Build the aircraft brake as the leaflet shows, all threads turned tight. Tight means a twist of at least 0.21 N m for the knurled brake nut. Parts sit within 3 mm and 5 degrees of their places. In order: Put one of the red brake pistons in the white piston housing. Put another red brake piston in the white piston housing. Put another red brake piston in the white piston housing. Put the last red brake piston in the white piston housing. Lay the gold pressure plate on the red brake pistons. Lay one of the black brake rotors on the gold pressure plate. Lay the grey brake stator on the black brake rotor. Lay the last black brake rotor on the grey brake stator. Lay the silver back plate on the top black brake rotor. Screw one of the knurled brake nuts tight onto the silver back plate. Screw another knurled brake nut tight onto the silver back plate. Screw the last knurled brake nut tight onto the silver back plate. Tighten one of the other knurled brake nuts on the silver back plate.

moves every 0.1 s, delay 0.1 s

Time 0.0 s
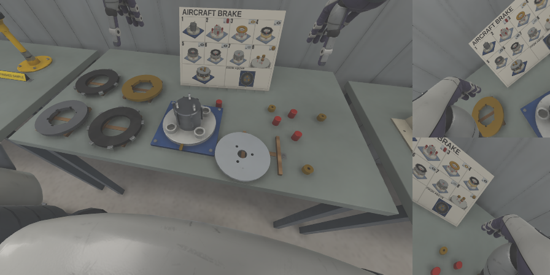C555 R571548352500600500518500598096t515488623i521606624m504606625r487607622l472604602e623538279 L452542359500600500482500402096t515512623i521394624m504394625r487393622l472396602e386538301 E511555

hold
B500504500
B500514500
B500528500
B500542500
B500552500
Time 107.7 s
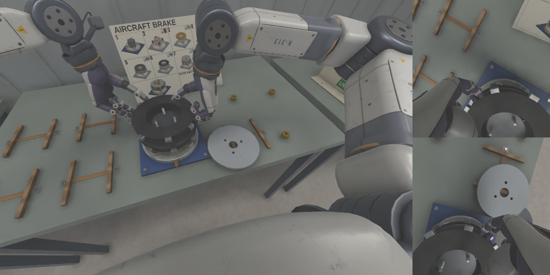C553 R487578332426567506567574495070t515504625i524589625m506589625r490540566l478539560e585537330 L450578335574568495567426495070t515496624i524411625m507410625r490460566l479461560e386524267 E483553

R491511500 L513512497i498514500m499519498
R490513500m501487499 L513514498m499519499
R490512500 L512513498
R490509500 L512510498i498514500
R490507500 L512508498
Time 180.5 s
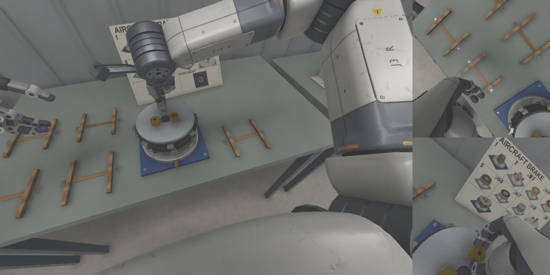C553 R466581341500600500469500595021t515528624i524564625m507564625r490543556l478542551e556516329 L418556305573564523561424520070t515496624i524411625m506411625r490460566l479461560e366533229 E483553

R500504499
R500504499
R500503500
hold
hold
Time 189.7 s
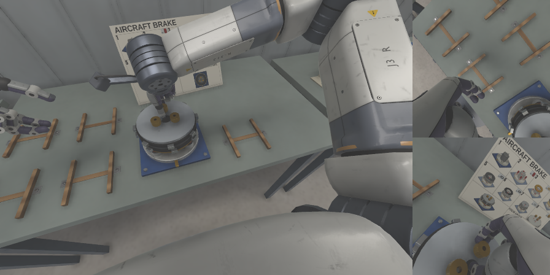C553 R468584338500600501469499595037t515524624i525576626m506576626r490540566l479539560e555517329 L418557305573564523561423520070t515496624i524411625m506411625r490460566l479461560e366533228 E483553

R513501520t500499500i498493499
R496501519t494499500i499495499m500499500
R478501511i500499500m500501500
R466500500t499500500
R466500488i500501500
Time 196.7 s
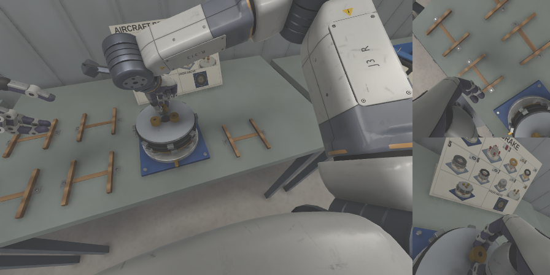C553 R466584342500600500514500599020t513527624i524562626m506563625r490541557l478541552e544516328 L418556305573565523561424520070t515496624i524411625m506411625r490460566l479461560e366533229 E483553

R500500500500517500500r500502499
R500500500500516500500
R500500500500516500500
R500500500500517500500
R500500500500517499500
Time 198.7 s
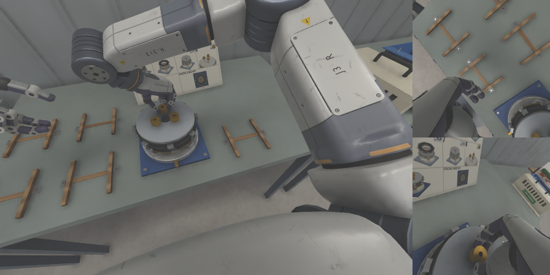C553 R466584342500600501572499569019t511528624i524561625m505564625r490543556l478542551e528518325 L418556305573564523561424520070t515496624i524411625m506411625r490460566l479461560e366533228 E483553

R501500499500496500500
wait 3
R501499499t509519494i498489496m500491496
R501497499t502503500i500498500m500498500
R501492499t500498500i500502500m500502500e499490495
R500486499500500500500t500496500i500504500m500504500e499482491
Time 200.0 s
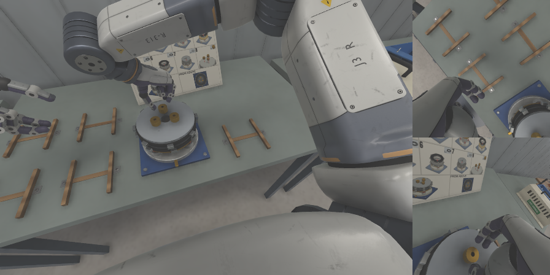C553 R466578340500600501560499580037t514520624i524573625m506572625r490542558l478541552e531510322 L418556305573564523561424520070t515496624i524411625m506411625r490460566l479461560e366533229 E483553

R499496494500479500500r500498503l500499504
R499496494500479500500r500499503l501499503
R499497494500479500500l500500502e518502505
R499496495500479500500r500500502e519504506
R499498495499479500500r500500502l500500501e518503505
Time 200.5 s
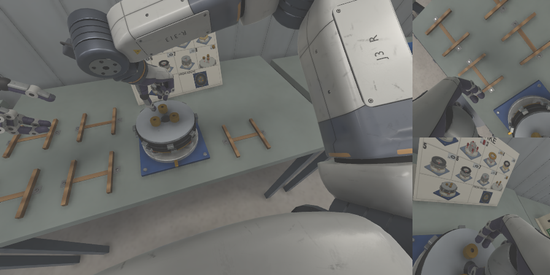C553 R465575338500600501529499596036t515521624i524572625m506572625r491539564l479539559e539509323 L418556305573564523561424520070t515496624i524411625m506411625r490460566l479461560e366533229 E483553

R498498494499479500500r500501501
R499499494500479500500r500501501
R499499494500479500500
R499500494500479501500
R499500494500479501500
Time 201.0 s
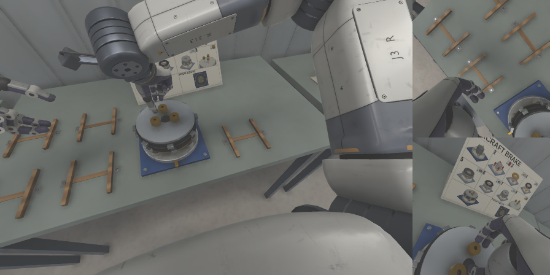C553 R465575335500600501493499600036t515521624i524572625m506572625r491540566l479539560e547510325 L418556305573564523561424520070t515496624i524411625m506411625r490460566l479461560e366533229 E483553

R499501494500479500500
R498501494500479500500
R498502494499479500500
R499503494499479500500
R499504495500479500500
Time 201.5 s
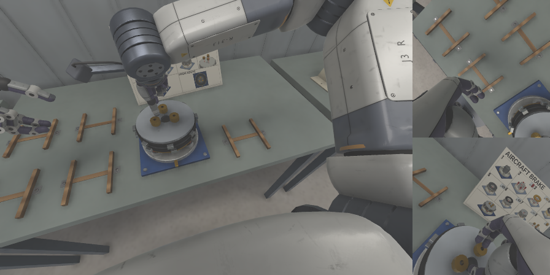C553 R464575332500600500459500591036t515521624i524572625m506572625r491540566l479539560e555513327 L418556305573564523561424520070t515496624i524411625m506411625r490460566l479461560e366533229 E483553

R499504495500479500500
R499504495500479500500
R499504494500479500500
R499505494500480500500
R499508495499481500500
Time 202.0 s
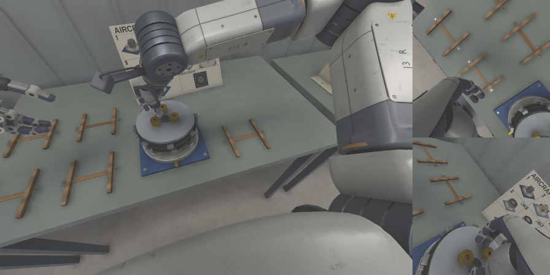C553 R464577329500600501429500571036t515521624i524572625m506572625r491540566l479539560e563518329 L418556305573564523561424520070t515496624i524411625m506411625r490460566l479461560e366533229 E483553

R499512496500484500500
R500515498500490500500e505509503
R500516499e501506502
R500510500
hold
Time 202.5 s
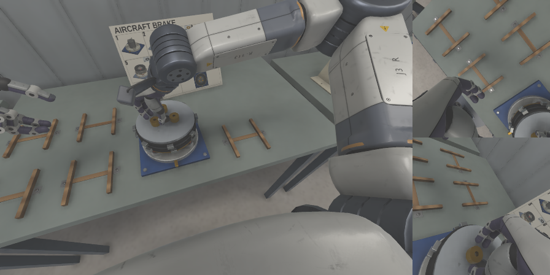C553 R464583327500600500415500553036t515521624i524572625m506572625r491540566l479539560e566523331 L418556305573565523561424520070t515496624i524411625m506411625r490460566l479461560e366533229 E483553

R500501500
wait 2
Rt500504500i500495500m501495500
hold
Rt500504500i500495500
Rt500504500i500495500m500495500
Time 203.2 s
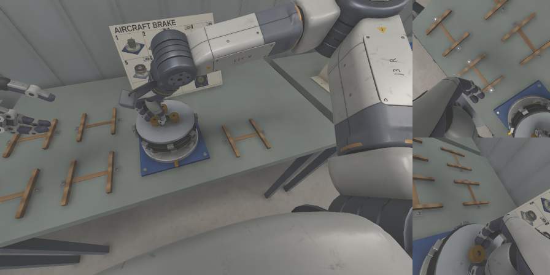C553 R463584327500600500416500554030t515523624i524569625m507569625r491540566l479539560e565524331 L418556305573564523561424520070t515496624i524411625m506411625r490460566l479461560e366533229 E483553

Ri500495500m500495500
Rt500503500i500495500
Rt500499500i500499500m500499500
Rt501511497i499494498m499495498r499500499l500500499
Rt502523493i498489496m499490495r500500497l501500497
Rt503530488i497485494m499486493
R500500500500503500500t503529490r500500497
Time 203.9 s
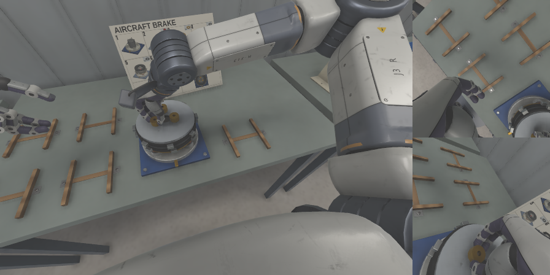C553 R463584327500600500416500554020t515528624i524564625m506564625r490540564l479539558e565524331 L418556305573564523561424520070t515496624i524411625m506411625r490460566l479461560e366533229 E483553

R500499500500509501500t503529489i498484495m499486494r500500497l501500497
R500499500500514500500
R500499500500516500500r500500497
R500500501500517500500t506528489r500500497l500500498
R501500501500517500500
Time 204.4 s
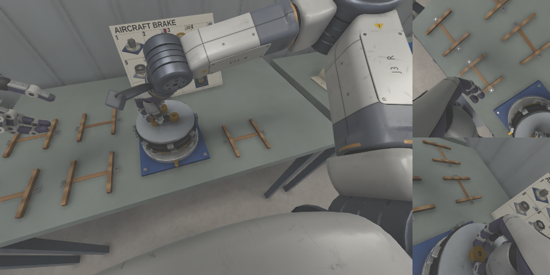C553 R463584327500600500426500568019t511529624i525562625m505564625r491540560l480539555e563522331 L418556305573564523561424520070t515496624i524411625m506411625r490460566l479461560e366533229 E483553

R501500501500517500500
R501500501500517500500t510528489m500484493r499501498l500501498
R501499501500515500500
R501499501500512500500t513528489
R501500500500508499500
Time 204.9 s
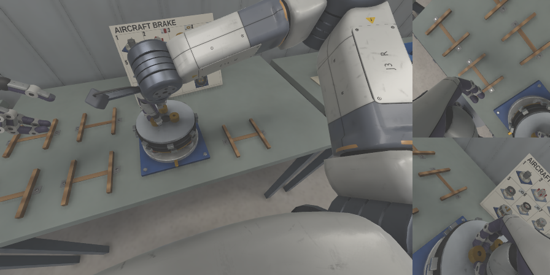C553 R464584327500600500447500585018t509530623i526562625m506563625r490540557l479540552e556520330 L418556305573564523561424520070t515496624i524411625m506411625r490460566l479461560e366533229 E483553

R500500500500506499500t514528489i495485494m500486494r500502499l500501499
R500500500500506500500
R500499500500506500500
R500499499500508500500t515529489i497484494r500501500l500501500
R500500499500512500500
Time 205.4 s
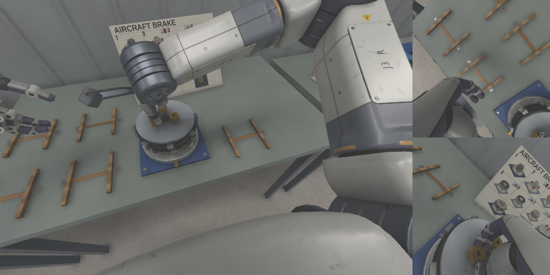C553 R464584327500600500456500590018t509530623i524563625m507563625r490542556l478541551e554519330 L418556305573565523561424520070t515496624i524411625m506411625r490460566l479461560e366533229 E483553

R500500499500514500500t517529489
R499499499500511499500
R499499499500508499500t519529488i496483493
R500500500500499500500
Rt521529488
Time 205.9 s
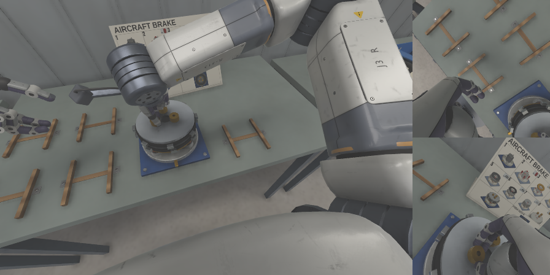C553 R464584327500600500470500595018t507530623i525563625m507563625r490543556l478542551e549517329 L418556305573565523561424520070t515496624i524411625m506411625r490460566l479461560e366533228 E483553

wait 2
R499500499500501500500
Rt514521493i497487496m499490496
R500499499t505506499i499496499m500497499
R500497500t500499500i500501500m500501500
R500492500t500496500i500503500m500503500
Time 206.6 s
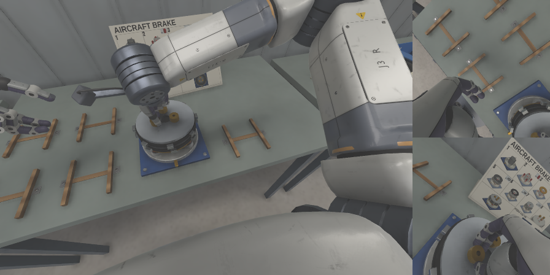C553 R464584327500600500466499594019t507529623i525564625m507564625r490543556l478542551e550518329 L418556305573565523561424520070t515496624i524411625m506411625r490460566l479461560e366533228 E483553

R503486500t501494500i500505500m500505500
R514480500t505491501i500510500m500510500r500499504l500500503
R527478501t506493501i499508500m500508500l501498505
R541478501t505496501i499504500m500504500r500498507l501497505
R551479501t503500500i499500500l501498504
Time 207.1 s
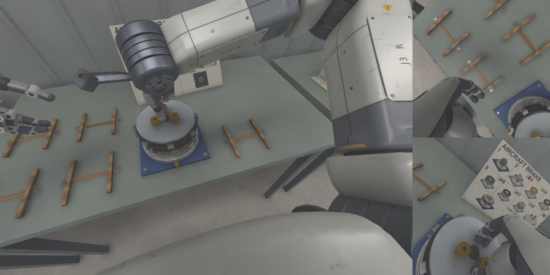C553 R470576328499600501467499594038t512520624i525574625m507573625r490542560l478541555e557515328 L418556305573564523561424520070t515496624i524411625m506411625r490460566l479461560e366533229 E483553

R556480502r500499505l500500502
R556480502t501501500r500500502l500500502
R556480502t501500500r500500502l500500502e562504478
R555481502e560506474
R551482501
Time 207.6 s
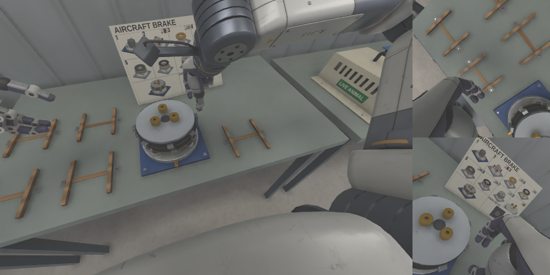C553 R497566329499600501467499594037t514520624i524573625m507573625r490540565l479539559e586515322 L418556305573564523561424520070t515496624i524411625m506411625r490460566l479461560e366533229 E483553

R545484501499500499500
R532489501
R520493501
R509497501
hold
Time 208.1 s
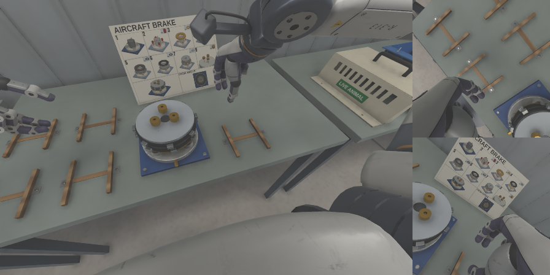C553 R514560330500600500467500594038t515520624i524573625m507573625r490540566l478539559e606520312 L418556305573564523561424520070t515496624i524411625m506411625r490460566l479461560e365533229 E483553

hold
hold
hold
hold
hold
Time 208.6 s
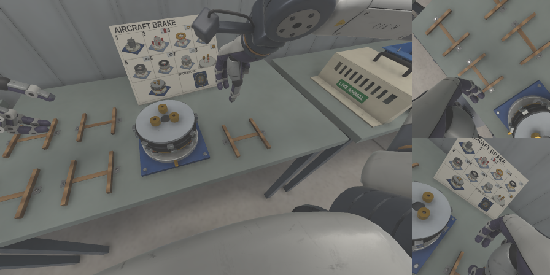C553 R515560330500600500467500594038t515520624i524573625m507573625r490540566l479539559e606520311 L418556305573565523561424520070t515496624i524411625m506411625r490460566l479461560e366533229 E483553

hold
hold
hold
hold
hold
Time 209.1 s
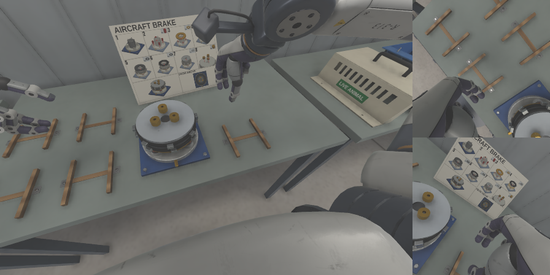C553 R515560330500600500467500594038t515520624i524573625m507573625r490540566l479539559e606520311 L418556305573565523561424520070t515496624i524411625m506411625r490460566l479461560e366533229 E483553

done
